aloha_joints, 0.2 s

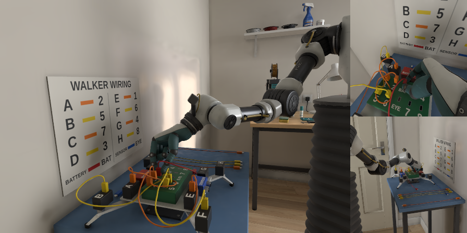R joints 44 4 50 -16 -45 72, 727 -299 96, 49 30 -82, 56 -83 3, 0, tips 17 37 124, 16 58 125, 7 45 63, -10 43 56, -22 42 51. Torso joints 370. Base. Camera 1012 151 324, -60 -78 -16, -79 61 -4
[0.777, 0.068, 0.867, -0.275, -0.792, 1.262, 0.00, 0.017, 0.037, 0.124, 0.016, 0.058, 0.125, 0.007, 0.045, 0.063, -0.010, 0.043, 0.056, -0.022, 0.042, 0.051, 0.370, 0.000, 0.000, 0.000]

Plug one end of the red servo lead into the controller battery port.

[0.782, 0.067, 0.852, -0.272, -0.798, 1.258, 0.00, 0.017, 0.062, 0.114, 0.021, 0.032, 0.113, 0.006, 0.045, 0.062, -0.010, 0.043, 0.056, -0.022, 0.042, 0.051, 0.369, 0.000, 0.000, 0.000]
